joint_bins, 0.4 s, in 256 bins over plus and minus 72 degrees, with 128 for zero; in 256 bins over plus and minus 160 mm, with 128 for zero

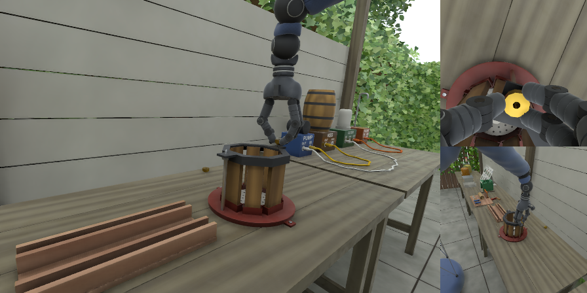R joints 10 123 -32 113 -61 23 -56, 434 -762 190, -4 1 -100, -95 30 4, 15, tips 0 -19 176, 15 18 177, -15 18 178. Torso joints 642. Base. Camera 409 -43 297, 27 -94 -20, -96 -29 6

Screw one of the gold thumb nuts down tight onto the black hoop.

138 122 125 127 120 126 201 0 128 128 128 128 128 128 128 128 128 128 128 128 128
